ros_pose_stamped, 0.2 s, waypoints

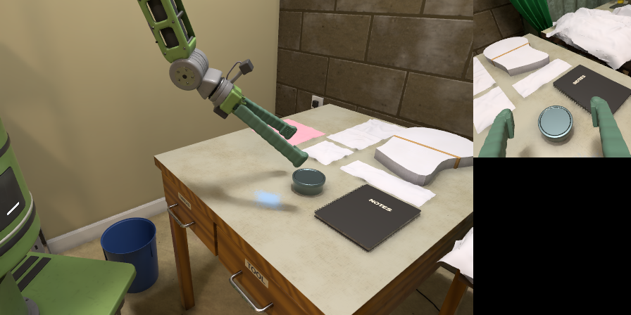R 724 376 131, 78 13 -61, 16 -99 -1, 136. Camera 703 -373 482, -15 87 -46, 99 16 -2
pose: {position: {x: 0.7236, y: 0.3757, z: 0.1311}, orientation: {x: -0.896, y: -0.072, z: -0.437, w: 0.039}}
gripper: {position: 0.1361}

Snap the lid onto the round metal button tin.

pose: {position: {x: 0.7097, y: 0.3730, z: 0.1482}, orientation: {x: -0.896, y: -0.071, z: -0.436, w: 0.037}}
gripper: {position: 0.1396}
